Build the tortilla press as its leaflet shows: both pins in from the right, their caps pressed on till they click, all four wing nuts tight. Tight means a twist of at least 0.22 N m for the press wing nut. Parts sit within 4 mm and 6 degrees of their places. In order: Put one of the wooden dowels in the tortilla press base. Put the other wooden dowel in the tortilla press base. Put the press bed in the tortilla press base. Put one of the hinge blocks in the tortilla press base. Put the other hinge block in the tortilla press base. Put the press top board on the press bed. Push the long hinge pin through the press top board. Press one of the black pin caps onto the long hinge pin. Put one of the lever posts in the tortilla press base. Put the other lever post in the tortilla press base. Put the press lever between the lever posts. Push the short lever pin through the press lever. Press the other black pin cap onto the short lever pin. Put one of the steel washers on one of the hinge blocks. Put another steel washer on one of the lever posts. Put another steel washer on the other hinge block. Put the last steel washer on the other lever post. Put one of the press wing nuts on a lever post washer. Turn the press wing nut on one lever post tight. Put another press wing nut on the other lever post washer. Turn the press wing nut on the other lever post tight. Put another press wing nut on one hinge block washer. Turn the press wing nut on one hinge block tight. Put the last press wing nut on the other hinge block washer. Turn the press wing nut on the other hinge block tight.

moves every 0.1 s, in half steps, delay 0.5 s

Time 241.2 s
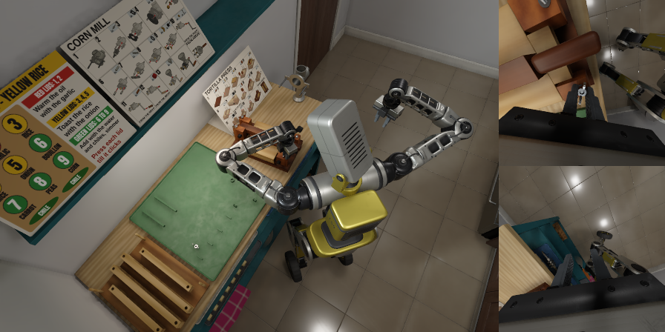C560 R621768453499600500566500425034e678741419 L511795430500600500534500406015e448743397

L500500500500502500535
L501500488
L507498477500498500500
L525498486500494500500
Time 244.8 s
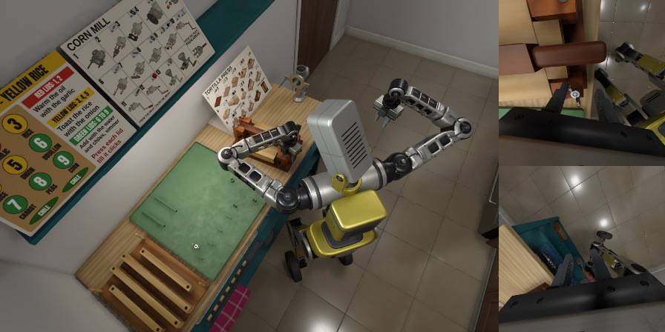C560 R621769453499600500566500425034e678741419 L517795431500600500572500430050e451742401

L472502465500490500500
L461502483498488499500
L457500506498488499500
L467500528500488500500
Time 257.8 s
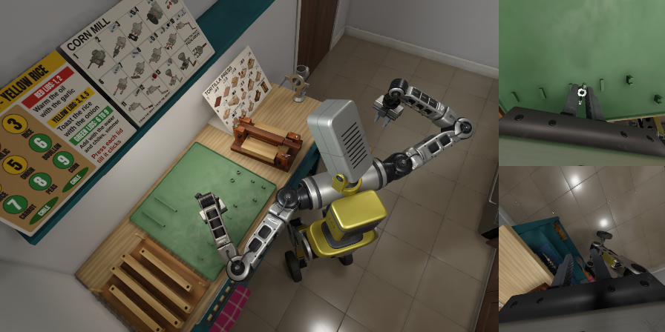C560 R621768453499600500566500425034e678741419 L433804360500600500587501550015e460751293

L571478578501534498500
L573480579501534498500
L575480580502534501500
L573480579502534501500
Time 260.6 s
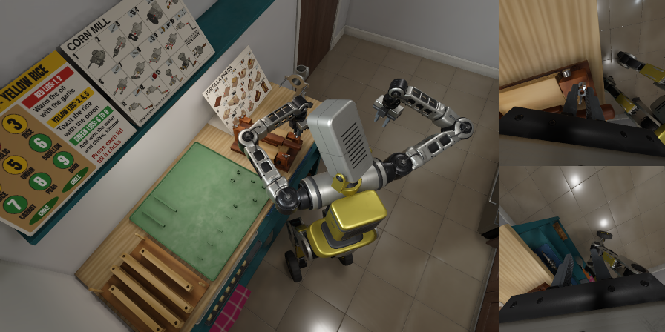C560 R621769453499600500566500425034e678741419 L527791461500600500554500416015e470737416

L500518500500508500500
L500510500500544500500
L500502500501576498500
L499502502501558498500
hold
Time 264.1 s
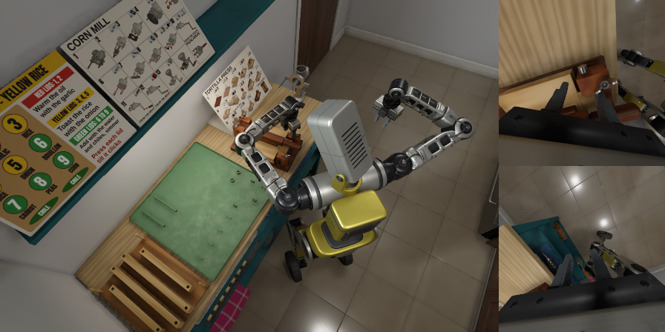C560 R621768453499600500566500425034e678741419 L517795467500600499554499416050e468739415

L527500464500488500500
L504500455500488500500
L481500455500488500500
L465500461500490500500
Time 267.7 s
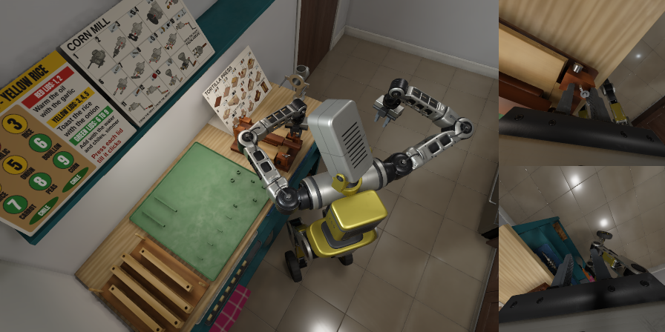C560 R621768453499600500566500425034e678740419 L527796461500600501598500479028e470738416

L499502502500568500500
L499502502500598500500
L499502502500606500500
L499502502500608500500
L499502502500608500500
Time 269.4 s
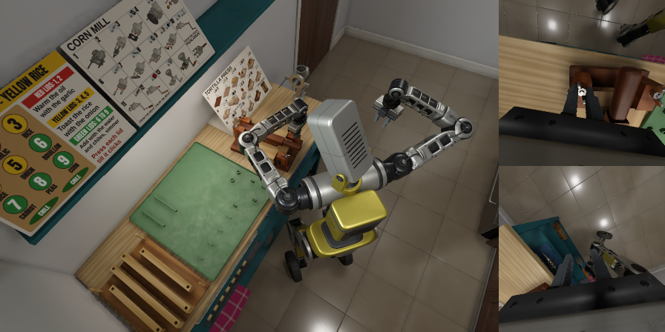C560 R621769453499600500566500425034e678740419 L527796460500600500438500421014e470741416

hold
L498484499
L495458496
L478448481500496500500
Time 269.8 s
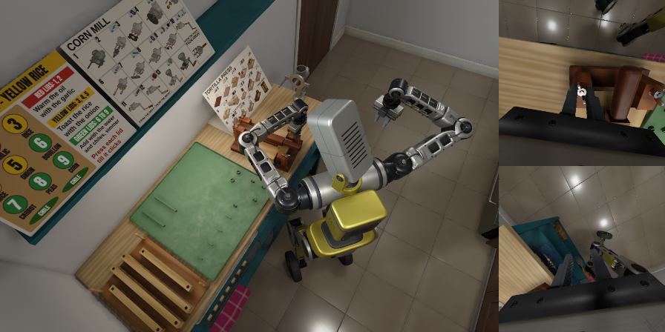C560 R621769453499600500566500425034e678740419 L527796460500600500437500422030e470741416

L450458457500488500500
L430470441500484500500
L422476436498482499500e427484436
L424478437498482499500
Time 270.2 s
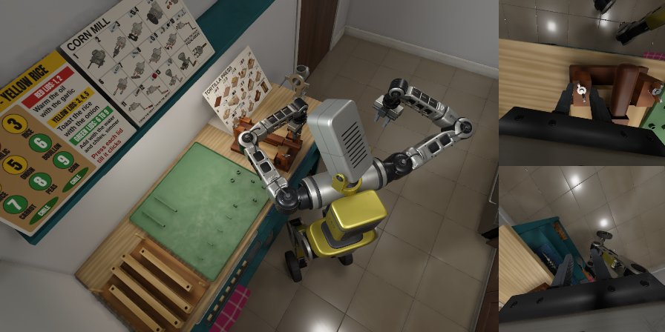C560 R621769453499600500566500425034e678740419 L527793460500600500436500423030e470741416

L424478437500482500500
L423478435500484500500
L423478435498484501500
L425478435498482501500
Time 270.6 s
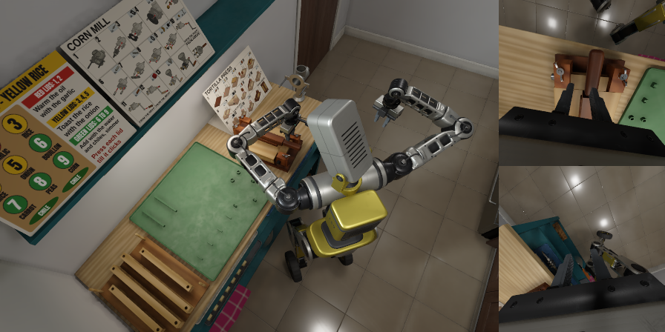C560 R621769453499600500566500425034e678741419 L513784449500600500445500417030e456735405

L424478437498482499500
L423478435498484499500
L423478435499484502500
L424478437499482502500
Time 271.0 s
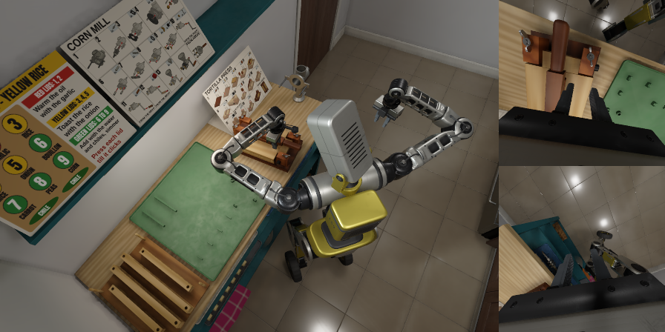C560 R621769453499600500566500425034e678741419 L496779434500600500456500410030e442735387

L424478437498482499500
L431480443498486499500
L445484453498488501500
L463490469498492501500
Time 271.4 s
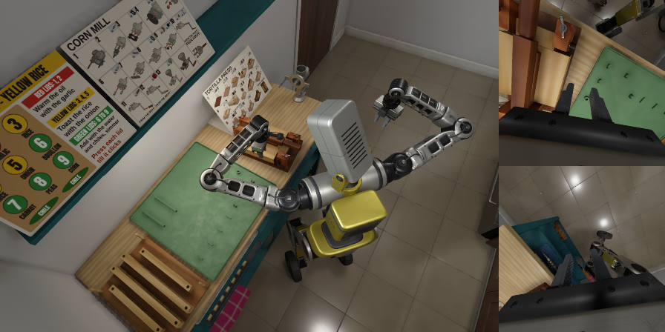C560 R621769453499600500566500425034e678741419 L479774420500600500468501405030e434736366

L485496487
hold
hold
hold
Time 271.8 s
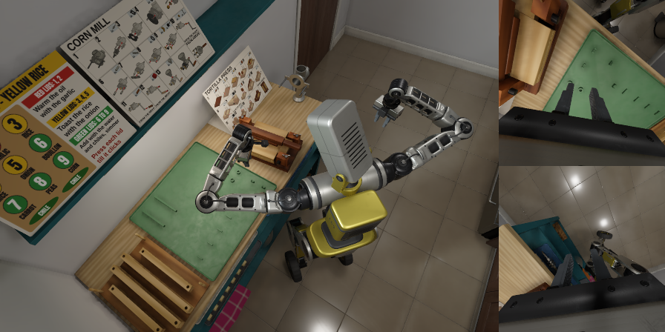C560 R621769453499600500566500425034e678741419 L464769408500600500479500402030e432740348

hold
hold
hold
hold
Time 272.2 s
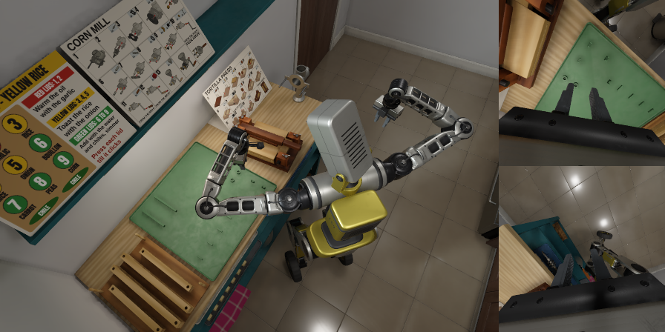C560 R621769453499600500566500425034e678741419 L462769406500600499480499402030e432740346

hold
hold
hold
hold
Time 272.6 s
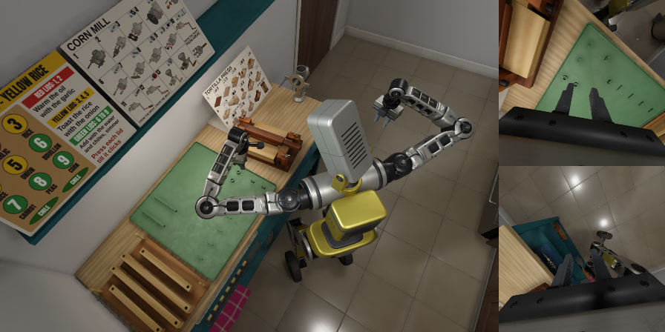C560 R621769453499600500566500425034e678741419 L462769406500600499480499402030e432740346

hold
hold
hold
hold
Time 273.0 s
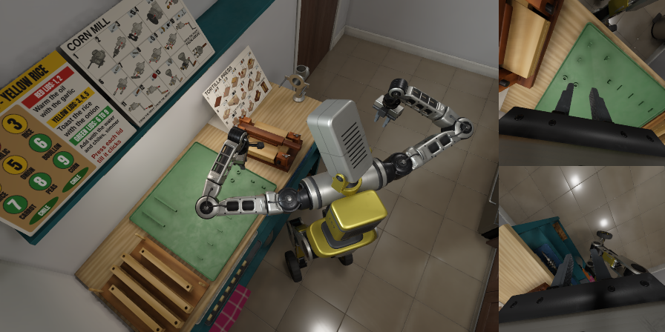C560 R621769453499600500566500425034e678741419 L462769406500600499480499402030e432740346

done
